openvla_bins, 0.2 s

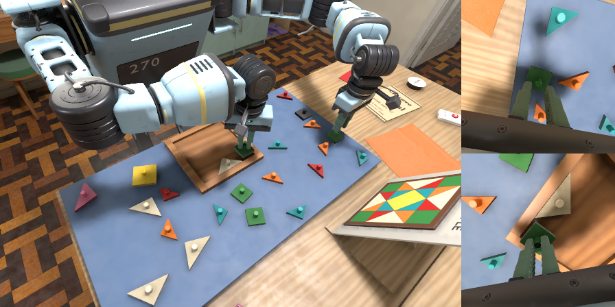R 38 -27 670, -4 63 77, -100 -6 0, 11. L 324 -83 730, -4 63 77, -80 44 -40, 22. Base. Camera 578, 4 -63 -78

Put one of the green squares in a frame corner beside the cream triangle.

128 133 134 128 127 127 0 128 134 135 128 128 128 50 128 128 128
